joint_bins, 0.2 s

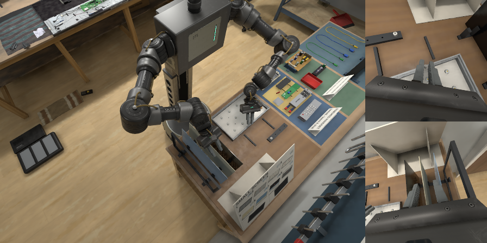R joints 104 49 -112 124 -60 -38 -23, 578 -303 255, 67 1 -75, 1 -100 0, 36. L joints 71 23 -104 105 -33 -50 -64, 556 36 88, 58 -34 -74, -50 -87 0, 12. Torso joints 855. Base. Camera 689 -577 1121, -36 26 -90, 64 77 -3

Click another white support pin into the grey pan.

128 128 128 128 128 128 128 83 121 116 124 137 122 107 142 0 128 128 128 128
